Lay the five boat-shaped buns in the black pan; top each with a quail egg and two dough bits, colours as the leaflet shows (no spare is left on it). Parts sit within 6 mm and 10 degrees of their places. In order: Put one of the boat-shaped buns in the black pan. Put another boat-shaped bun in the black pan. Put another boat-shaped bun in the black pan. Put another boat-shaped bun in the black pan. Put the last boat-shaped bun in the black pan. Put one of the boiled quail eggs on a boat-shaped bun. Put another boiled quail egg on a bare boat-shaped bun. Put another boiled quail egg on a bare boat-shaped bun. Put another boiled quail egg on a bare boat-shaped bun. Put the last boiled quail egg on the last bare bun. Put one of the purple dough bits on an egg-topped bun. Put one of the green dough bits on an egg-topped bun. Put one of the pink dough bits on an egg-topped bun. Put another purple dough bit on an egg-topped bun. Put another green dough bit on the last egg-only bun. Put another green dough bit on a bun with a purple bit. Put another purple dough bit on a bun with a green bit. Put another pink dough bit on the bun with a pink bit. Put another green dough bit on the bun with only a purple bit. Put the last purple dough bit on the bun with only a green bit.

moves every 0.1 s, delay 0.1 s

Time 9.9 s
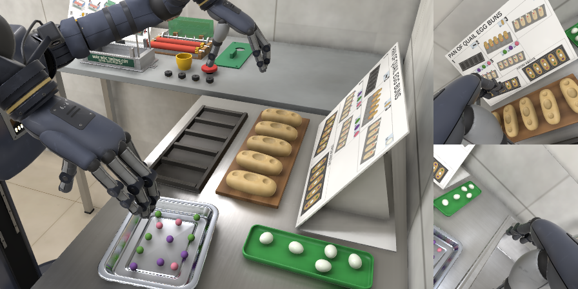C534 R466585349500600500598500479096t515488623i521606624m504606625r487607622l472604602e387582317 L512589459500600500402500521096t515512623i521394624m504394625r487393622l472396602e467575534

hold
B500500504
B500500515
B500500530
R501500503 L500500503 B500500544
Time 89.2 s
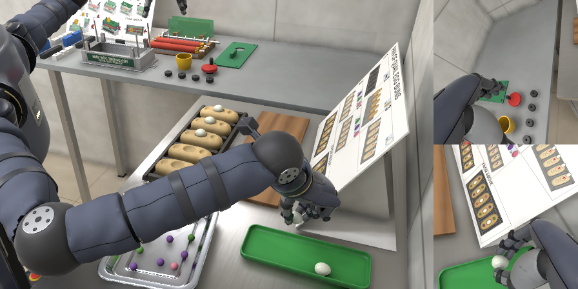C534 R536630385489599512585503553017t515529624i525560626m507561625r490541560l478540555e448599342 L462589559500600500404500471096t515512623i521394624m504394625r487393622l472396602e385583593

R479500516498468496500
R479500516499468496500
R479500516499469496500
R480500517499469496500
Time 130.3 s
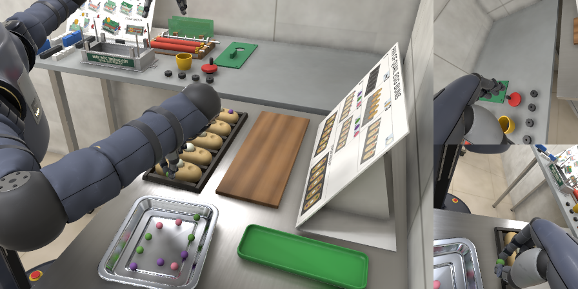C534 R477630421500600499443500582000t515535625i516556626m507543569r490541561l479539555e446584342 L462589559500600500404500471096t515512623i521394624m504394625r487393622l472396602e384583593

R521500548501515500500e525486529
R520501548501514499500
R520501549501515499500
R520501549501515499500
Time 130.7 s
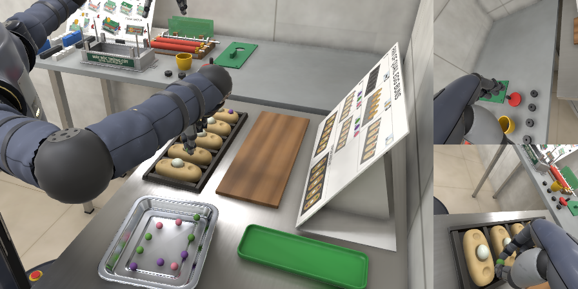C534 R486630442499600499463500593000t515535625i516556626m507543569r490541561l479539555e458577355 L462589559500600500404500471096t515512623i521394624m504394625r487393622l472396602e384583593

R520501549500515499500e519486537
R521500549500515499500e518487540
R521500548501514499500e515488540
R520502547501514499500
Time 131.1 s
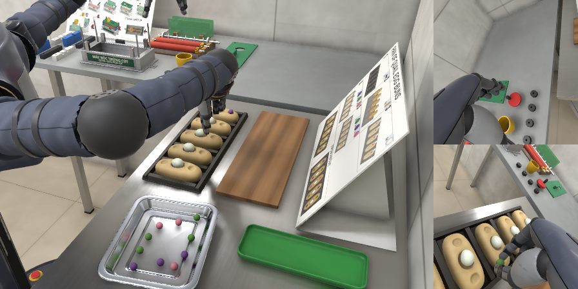C534 R496630464500600499485501599000t515535625i516556626m507543569r490541561l479539555e467572371 L462589559500600500404500471096t515512623i521394624m504394625r487393622l472396602e384583593

R519502545500514499500
R516505537500512499500
R511509526501509499500
R506509514501505499500
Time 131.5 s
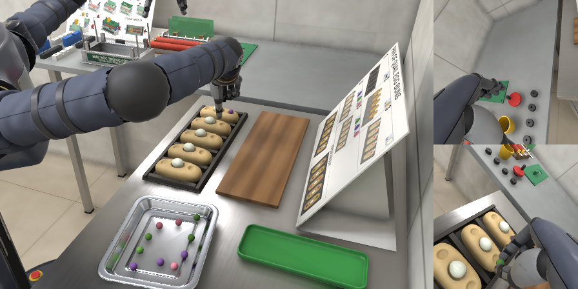C534 R504631483499600499504501600000t515535625i516556626m507543569r490541561l479539555e472568389 L462589559500600500404500471096t515512623i521394624m504394625r487393622l472396602e384583593

hold
R501501500500501500500
hold
hold
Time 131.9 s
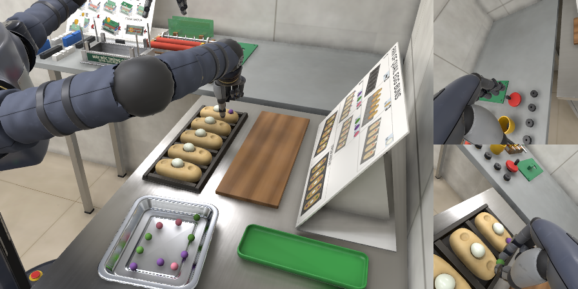C534 R505633486500600500509500600000t515535625i516556626m507543569r490541561l479539555e473569392 L462589559500600500404500471096t515512623i521394624m504394625r487393622l472396602e384583593

R500508501e500499502
R499515501501500499500
R499516501
R500513501
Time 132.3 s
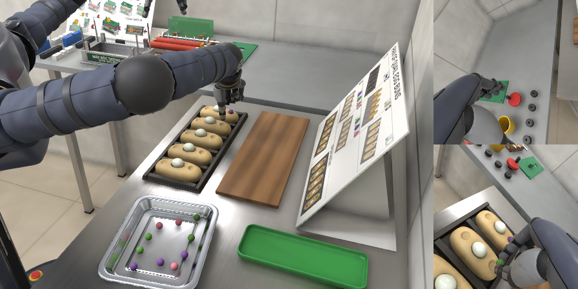C534 R505636487500600500509500600000t515535625i516556626m507543569r490541561l479539555e473569393 L462589559500600500404500471096t515512623i521394624m504394625r487393622l472396602e384583593

R500508500
hold
hold
hold
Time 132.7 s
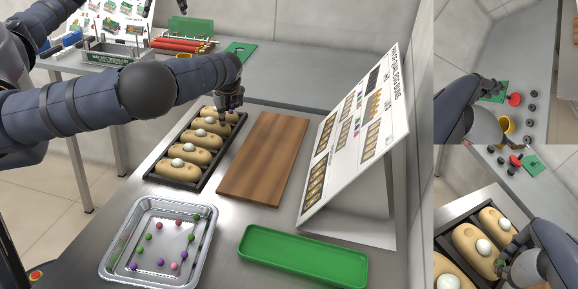C534 R505640487500600500509500600000t515535625i516556626m507543569r490541561l479539555e474571393 L462589559500600500404500471096t515512623i521394624m504394625r487393622l472396602e384583593

Rt500503499i500496499
Rt499500500i500499500
Rt500498500i500501500
Rt501497500i500503500
Rt501496500i500504500
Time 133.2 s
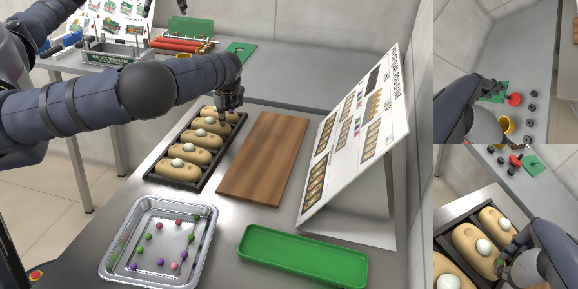C534 R505640487500600500509500600002t515533625i516557627m507543569r490541561l479539555e474571393 L462589559500600500404500471096t515512623i521394624m504394625r487393622l472396602e384583593

Rt500493499i499509499m500500501r500500501l500500501
Rt500496499m500500502r500500502l500500502
Ri499505499m500499503r500499503
Rm500499503r500500502l500500502
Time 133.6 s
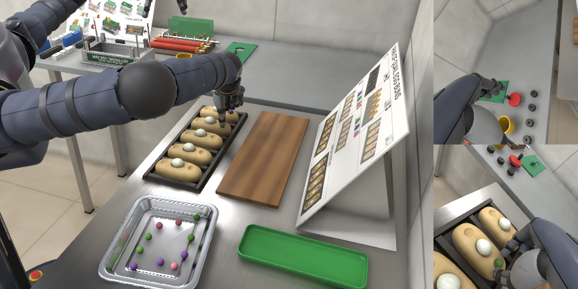C534 R505640487500600500509500600011t515527624i515564626m507543570r490541562l478539556e474571393 L462589559500600500404500471096t515512623i521394624m504394625r487393622l472396602e384583593

Rm500500502r500500502
R500495499m500501502r500500502l500500502
R499485498
R496478488l501500501
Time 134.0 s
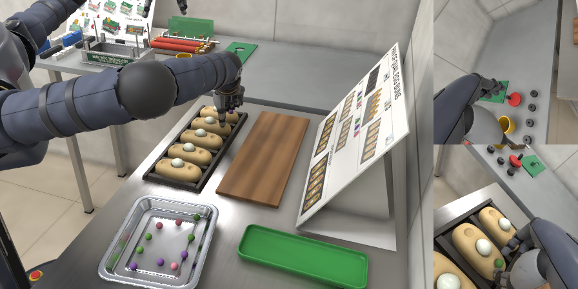C534 R505639487500600500509500600012t515527624i515566625m507543573r490540565l478539558e474571393 L462589559500600500404500471096t515512623i521394624m504394625r487393622l472396602e384583593

R493478473e489487473
R490483459e486490462
R488491452e484497455
R487498449e482503453
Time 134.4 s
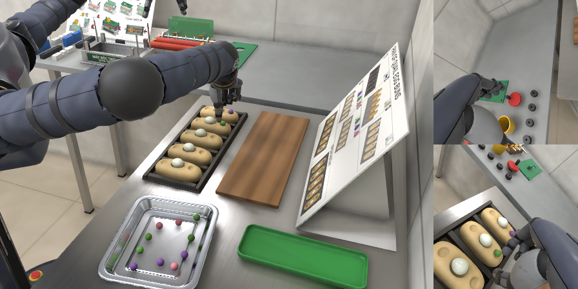C534 R502630477501600501509499600012t515527624i515566625m507543574r491540566l479539559e469566382 L462589559500600500404500471096t515512623i521394624m504394625r487393622l472396602e384583593

R487500449e479506454
R487500450499500501500
R487500450
R487501449
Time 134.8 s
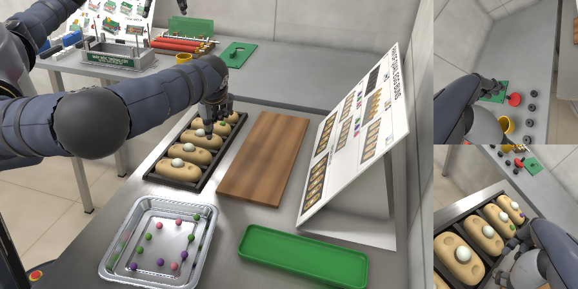C534 R496630454501600501510499600012t515527624i515566625m507543574r491540566l479539559e460569361 L462589559500600500404500471096t515512623i521394624m504394625r487393622l472396602e384583593

R486501449
R487500449
R487500450
R487500449
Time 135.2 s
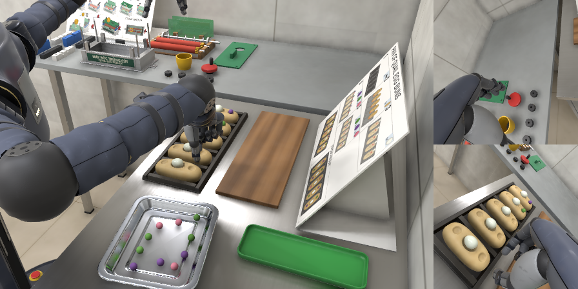C534 R490630432501600501510499600012t515527624i515566625m507543574r491540566l479539559e446578343 L462589559500600500404500471096t515512623i521394624m504394625r487393622l472396602e384583593

R488500449
R488503451
R489508454
R491513464
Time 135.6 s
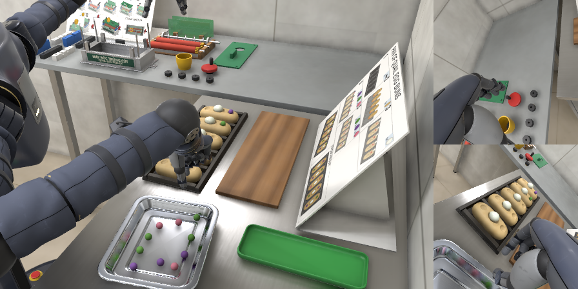C534 R484630410500600501510499600012t515527624i515566625m507543574r491540566l479539559e429592331 L462589559500600500404500471096t515512623i521394624m504394625r487393622l472396602e384583593

R495517479
R498515492
R500507498
hold
